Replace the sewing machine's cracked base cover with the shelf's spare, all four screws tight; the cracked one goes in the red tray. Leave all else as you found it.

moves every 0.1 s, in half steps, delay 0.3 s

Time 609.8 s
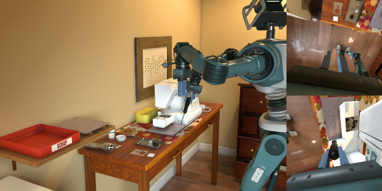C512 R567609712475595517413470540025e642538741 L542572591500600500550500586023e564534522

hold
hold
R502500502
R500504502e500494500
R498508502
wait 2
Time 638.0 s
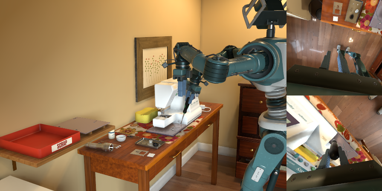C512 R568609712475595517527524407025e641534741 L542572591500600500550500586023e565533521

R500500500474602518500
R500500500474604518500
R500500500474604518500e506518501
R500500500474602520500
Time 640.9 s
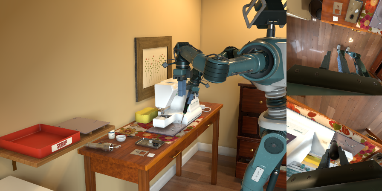C512 R568609712475595518522523405025e641535741 L543572591500600500550500586023e565533521

R500504502526396480500
R498504502526398480500
R498504502526398480500
R498504500526398482500e493478495
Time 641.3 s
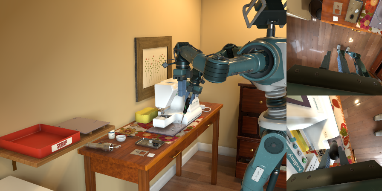C512 R568609712475595518588530464025e640529740 L543572591500600500550500586023e565533521

R500504500526398482500
R498504500526398480500
R498504500526396480500
R498504500526396482500e493478493
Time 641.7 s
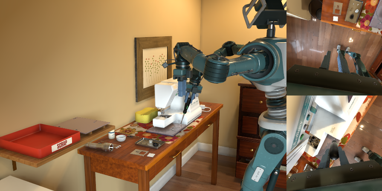C512 R567609712475595518590516541025e638525739 L543572591500600500550500586023e565533521

R500504500526396482500
R498504500526398482500
R498504500526398482500
R498504500526396482500
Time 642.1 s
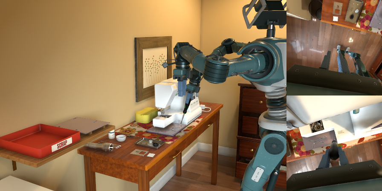C512 R567609712475595517535492593025e636521737 L543572591500600500550500586023e565533521

R498504500524404482500
R498500500515440489500
R500496500504486498500
R500496500491540509500e502496502
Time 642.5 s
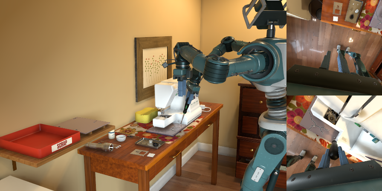C512 R567609712475595517460474588025e635518736 L543572591500600500550500586023e565533521

R500496500479582516500
R500498500474600518500
R500500502474602518500
R500500502474602520500
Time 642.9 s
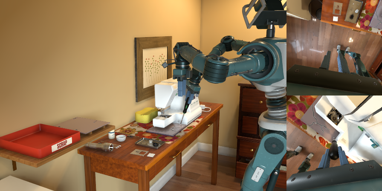C512 R567609712475595518473476593025e635517736 L542572591500600500550500586023e565533521

R500500500474602520500e507510505
R500500500474602518500
R500498500474602518500
R500500500474604520500
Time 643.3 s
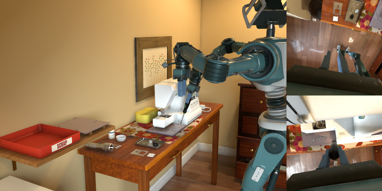C512 R567609712475595518556500583025e637522738 L542572591500600500550500586023e565533521

R502502500474604520500
R500500500474602520500e507514505
R502500500472602519500
R502500500472602519500
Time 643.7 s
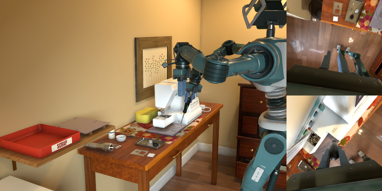C512 R567609712475595518596522518025e639526739 L542572591500600500550500587023e565533521

R500500500474602518500
R500498498474602518500
R500500498474604520500e504516502
R500500500474604520500
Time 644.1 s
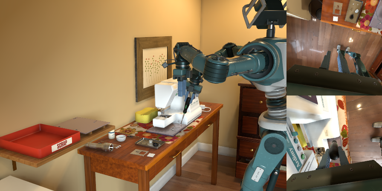C512 R568609712475595517576530442025e640530740 L542572591500600500550500586023e565533521

R500500500474602518500
R502500500474602518500
R500500500474604518500e504518502
R500500498474604518500
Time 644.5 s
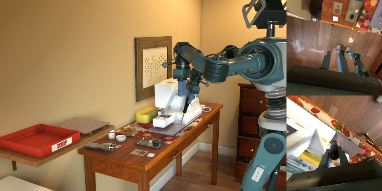C512 R568609712475595517508520402025e642534741 L542572591500600500550500586023e565533521

R500500498474602518500
R500500500474602518500
R500500500474602518500e504518500
R500498500474602520500
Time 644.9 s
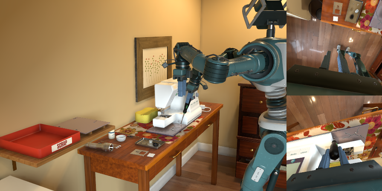C512 R568609712475595517435497424025e643539741 L542572591500600500550500586023e565533521

R500498500476604518500
R500500500474604518500
R498500498476596518500e504520498
R498504500485560511500
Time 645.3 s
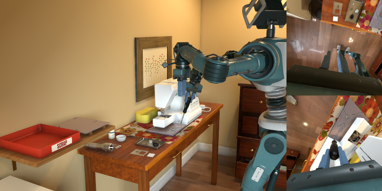C512 R568609712475595518403476493025e644543741 L542572591500600500550500586023e565533521

R498508500
hold
hold
hold
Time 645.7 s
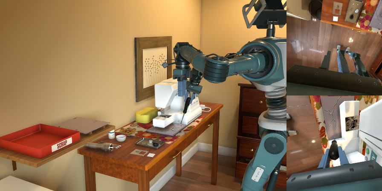C512 R567609712475595518413470540025e644546741 L542572591500600500550500586023e565533521

R500504500509456493500
R500504500521414484500
R500504500526398482500
R500504500526394482500e494470503
R500504500526394480500
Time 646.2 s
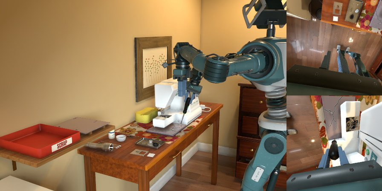C512 R567609712475595518406472519025e644545741 L543572591500600500550500586023e565533521

R500504500526396480500
R500504500526396482500
R500504502526396482500
R500504502526396482500
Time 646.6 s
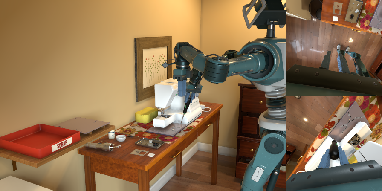C512 R567609712475595518419489443025e642539741 L543572591500600500550500587023e565533521

R500504502526394480500e494474499
R500504502526394480500
R500504500526396482500
R500504500526396482500
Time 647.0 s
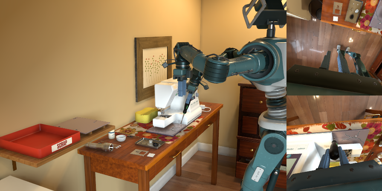C512 R568609712475595518482513403025e641535741 L543572591500600500550500586023e565533521

R498504500526396480500e491476495 Le500500500
R498504502526396480500
R500504502526396482500
R500504502526396482500
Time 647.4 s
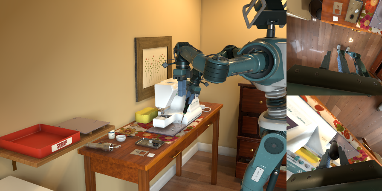C512 R568609712475595518557529423025e640530740 L543572591500600500550500586023e565533521

R498504500526396482500e491478493
R498504500528396479500
R498504500528396479500
R498504502526396482500
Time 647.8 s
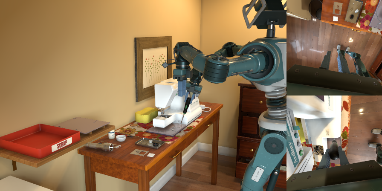C512 R568609712475595517594528482025e639527740 L543572591500600500550500586023e565533521

R498504502526396482500
R498504500526396482500e489482491
R498504500526396482500
R498504500526396482500
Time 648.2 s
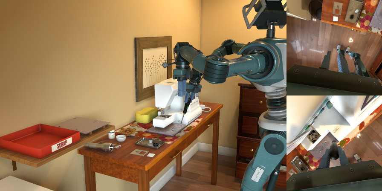C512 R567609712475595517575508566025e637522738 L543572591500600500550500586023e565533521

R500504500526396482500
R500504500526396482500
R498504500524404482500
R498500500517440488500e493488493
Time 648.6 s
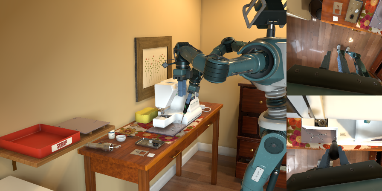C512 R567609712475595517507484598025e636519736 L543572591500600500550500586023e565533521

R500496502504486498500
R500496502491538509500
R500496500479580516500
R500500500474600518500e505510506
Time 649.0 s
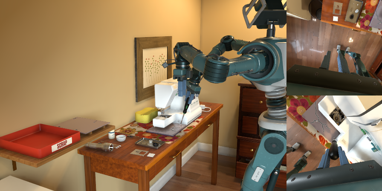C512 R567609712475595518453472584025e635516735 L542572591500600500550500586023e565533521

R500500500474604518500
R500500500474602518500
R500500502474602520500
R500498502474602520500
